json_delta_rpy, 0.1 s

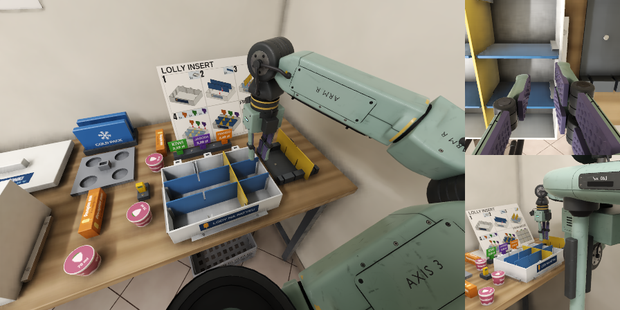R 613 -80 121, -1 1 -100, 33 -95 -1, 24. Base. Head -1 44. Camera 238 -2 475, 72 -1 -70, -2 -100 0

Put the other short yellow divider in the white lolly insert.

{"arm": {"position": {"x": 11.3, "y": -19.3, "z": 0.6}}}
